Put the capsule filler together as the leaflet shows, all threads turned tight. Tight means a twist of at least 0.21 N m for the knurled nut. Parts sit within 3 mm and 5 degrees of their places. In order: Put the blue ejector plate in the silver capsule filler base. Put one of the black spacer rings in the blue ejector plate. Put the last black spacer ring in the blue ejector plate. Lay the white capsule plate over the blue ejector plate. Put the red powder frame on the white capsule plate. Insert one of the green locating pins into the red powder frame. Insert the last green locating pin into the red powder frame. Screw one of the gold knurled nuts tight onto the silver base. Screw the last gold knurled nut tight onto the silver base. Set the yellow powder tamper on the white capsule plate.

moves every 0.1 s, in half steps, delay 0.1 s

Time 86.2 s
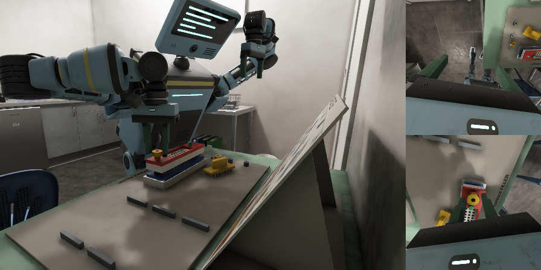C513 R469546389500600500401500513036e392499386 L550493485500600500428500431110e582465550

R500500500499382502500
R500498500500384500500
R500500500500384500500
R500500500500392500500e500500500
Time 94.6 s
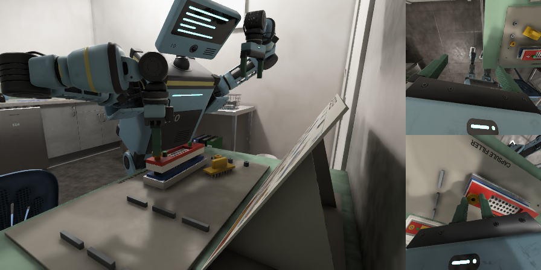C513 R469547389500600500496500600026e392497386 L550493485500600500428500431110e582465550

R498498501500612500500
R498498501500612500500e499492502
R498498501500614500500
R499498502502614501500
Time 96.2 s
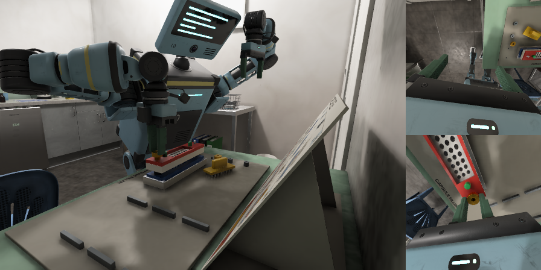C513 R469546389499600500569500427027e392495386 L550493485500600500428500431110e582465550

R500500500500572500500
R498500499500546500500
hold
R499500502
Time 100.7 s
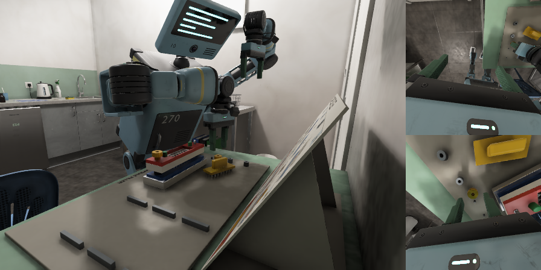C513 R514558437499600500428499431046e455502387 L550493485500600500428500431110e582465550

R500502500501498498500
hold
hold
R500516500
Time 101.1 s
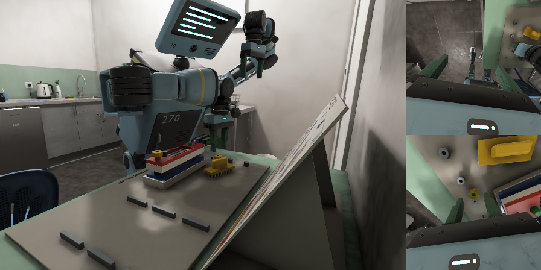C513 R514558437500600500430500429046e455502388 L550493485500600500428500431110e582465550

R498530499
R498536499
R500530500
R500520500
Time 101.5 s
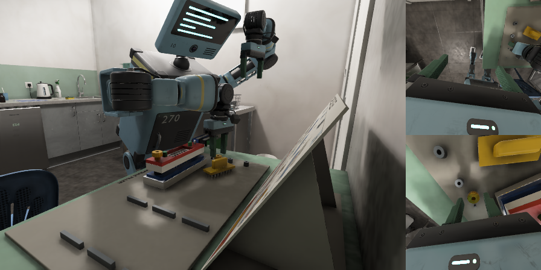C513 R514564437500600500430500429046e455505387 L550493485500600500428500431110e582465550

hold
hold
hold
R500498500499500502460
R500498500499500502460
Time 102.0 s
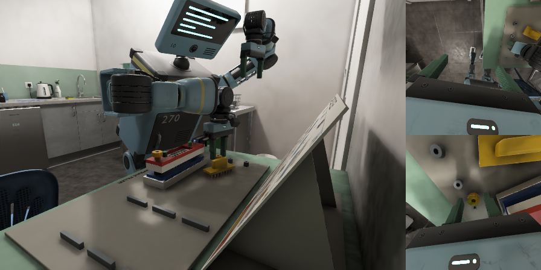C513 R514566437500600500430500429046e455507387 L550493485500600500428500431110e582465550

R500500500500500500464
hold
R496486499500498500500
R490458497500490500500
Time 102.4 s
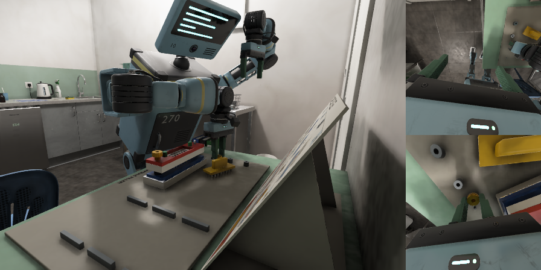C513 R514566437499600500430500429027e455507387 L550493485500600500428500431110e582465550

R477430492500474500500
R462418487500452500500
R453422483500434500500
R449436481500428500500e451470488
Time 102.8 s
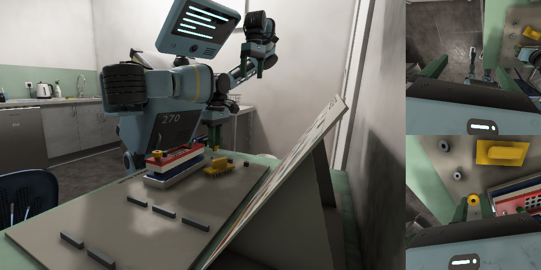C513 R509553436500600500445500417027e451501386 L550493485500600500428500431110e582465550

R449450481499426502500e452480486
R449456481499422502500e453488491
R453464483499430502500e457492492
R462472487500444500500
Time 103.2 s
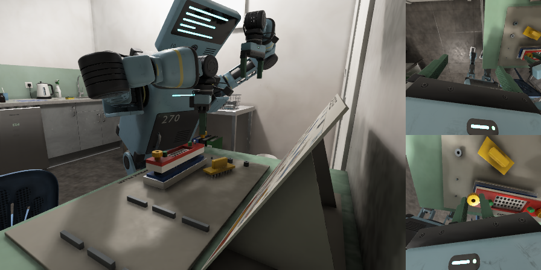C513 R498541432500600500497500400027e440496383 L550493485500600500428500431110e582465550

R476482491500464500500
R489492495499484502500
hold
R502500501500500500500
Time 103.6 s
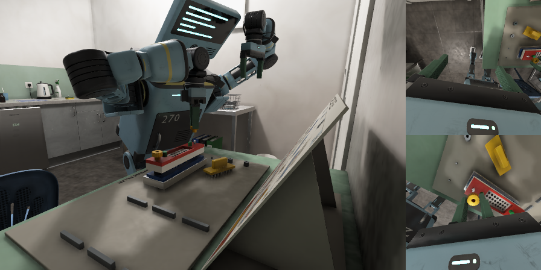C513 R493537430499600500526500403027e434496382 L550493485500600500428500431110e582464550

hold
R502512501
R504534501
R504542499
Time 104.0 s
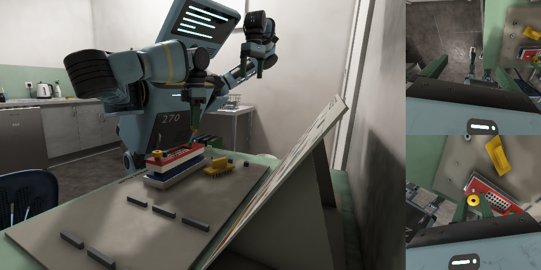C513 R493538430499600500526500403027e434496382 L550493485500600500428500431110e582464550

R501530498
R498514499
R498508499
R502504501
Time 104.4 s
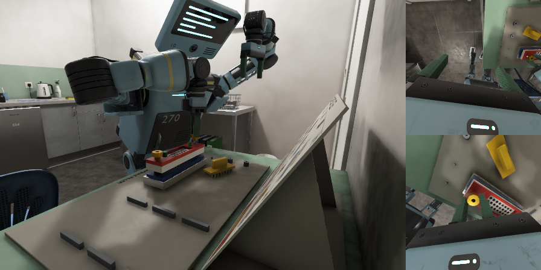C513 R493544430499600500526500403027e434500381 L550493485500600500428500431110e582464550

R504502501
R506502502
R504504501
R500506500
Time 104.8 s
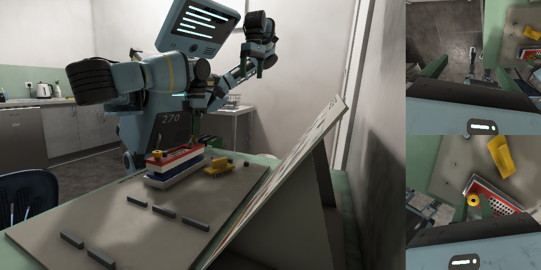C513 R493545430499600500526500403027e435501382 L550493485500600500428500431110e582464550

R498510499
R498508499
hold
hold
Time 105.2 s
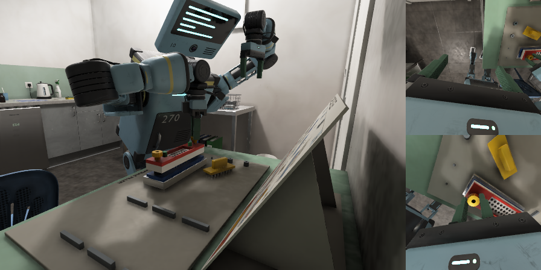C513 R493546430500600500526500403027e435501381 L550493485500600500428500431110e582464550

R501504498500548500500e499490502
R501504498500596500500
R501504498500616500500
R501504498500618500500e496486501
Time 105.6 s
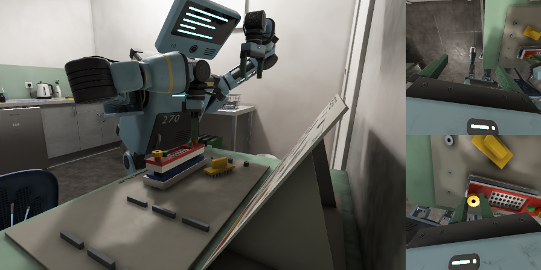C513 R493546430499600500482499402027e434500382 L550493485500600500428500431110e582465550

R501504498501618498500
R501504498501618498500
R501504498500618500500e494488500
R501504498500618500500
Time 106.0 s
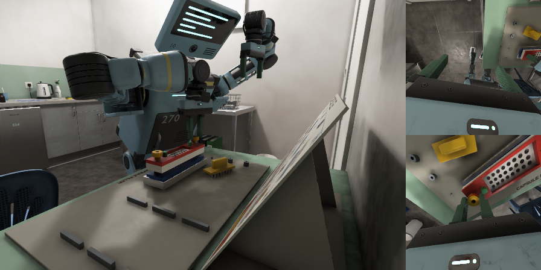C513 R493546429500600500414499450027e433497382 L550493485500600500428500431110e582465550

R500504500500618500500
R500504500501618498500e493484502
R500504500499620498500
R500504500498620499500
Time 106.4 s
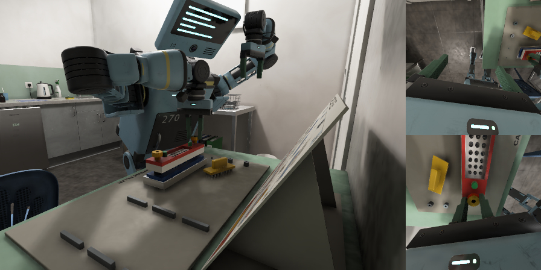C513 R493546429500600500406500533027e432494382 L550493485500600500428500431110e582464550

R499504502500618500500e499484504
R499504502501618498500
R499504502501618498500
R501502502500618500500e499482504
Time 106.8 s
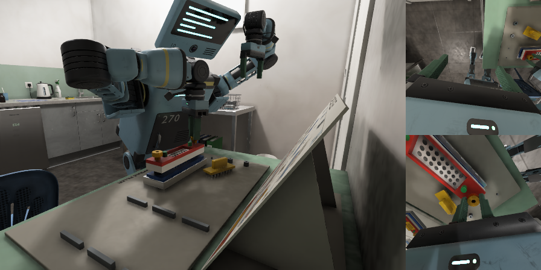C513 R492546429500600500464500593027e431491383 L550493485500600500428500431110e582465550

R501502502500618500500
R501502502500620500500
R501502502501620498500e498482506
R503502503501616498500
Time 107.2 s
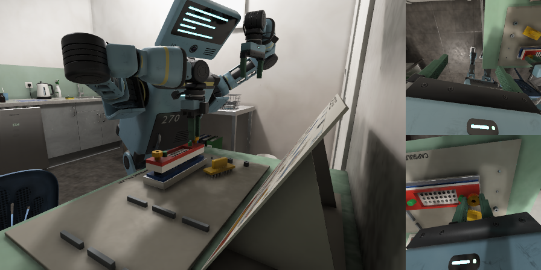C513 R492546430499600500548501587026e431488384 L550493485500600500428500431110e582465550

R503502503500616500500e502478507
R503502503500618500500
R503502503500618500500
R504502501501616498500e502480509
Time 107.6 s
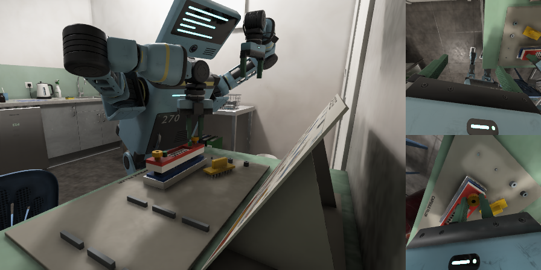C513 R493546430499600499598501520026e431483385 L550493485500600500428500431110e582465550

R504502501501616498500
R504502501501610498500
R504502501500570500500
hold
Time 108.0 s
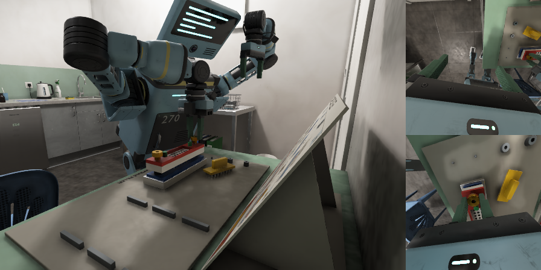C513 R493546430499600499582500443026e431479386 L550493485500600500428500431110e582465550

hold
hold
R502502501501452498510e500504500
R500502500502402501500
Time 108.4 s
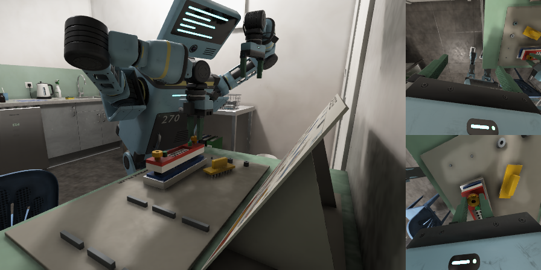C513 R493546430499600499582500442026e431479387 L550493485500600500428500431110e582465550

R500502500502382501500
R498500499500380500500e498518493
R499500498500382500500
R501500498500382500500
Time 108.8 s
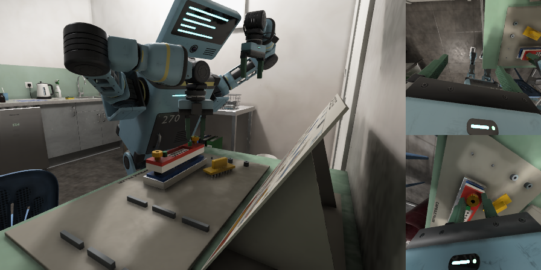C513 R493547430499600500597501524036e431482385 L550493485500600500428500431110e582465550

R501500498500380500500e500518494
R500500500500382500500
R500500500500382500500
R500500500500380500500e503516497
